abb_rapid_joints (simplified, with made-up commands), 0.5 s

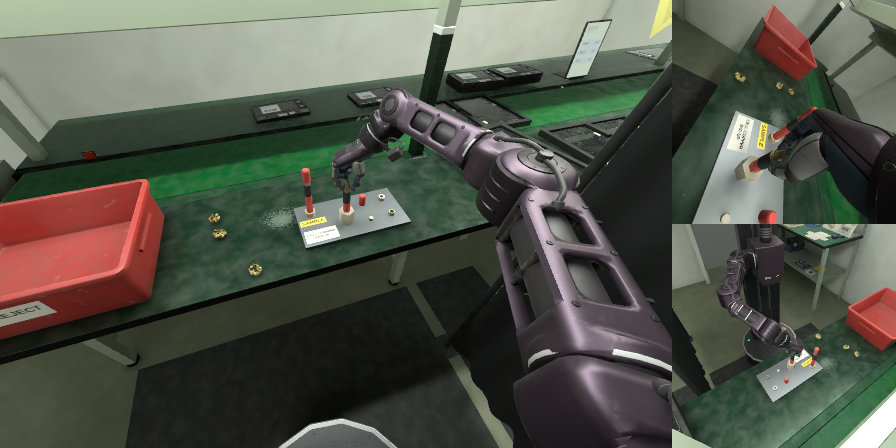R joints 89 29 -89 53 119 -69 -58, 610 -120 880, 0 0 -100, 23 97 0, 7, tips 13 25 104, 13 52 105, 6 36 62, -8 34 55, -18 33 50. Torso joints 548. Camera 124 -22 1273, 68 -10 -72, -15 -99 -1
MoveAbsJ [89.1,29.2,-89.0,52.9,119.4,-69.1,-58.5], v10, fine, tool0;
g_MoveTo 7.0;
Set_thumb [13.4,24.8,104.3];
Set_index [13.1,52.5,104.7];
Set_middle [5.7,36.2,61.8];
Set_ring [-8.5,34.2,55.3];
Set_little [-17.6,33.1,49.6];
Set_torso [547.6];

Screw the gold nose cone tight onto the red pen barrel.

MoveAbsJ [94.3,37.3,-98.6,75.7,99.8,-49.0,-9.5], v200, fine, tool0;
g_MoveTo 0.0;
Set_thumb [13.5,37.1,101.2];
Set_index [14.2,42.5,102.5];
Set_middle [5.8,36.3,56.5];
Set_ring [-8.4,34.2,51.2];
Set_little [-16.7,33.1,46.8];
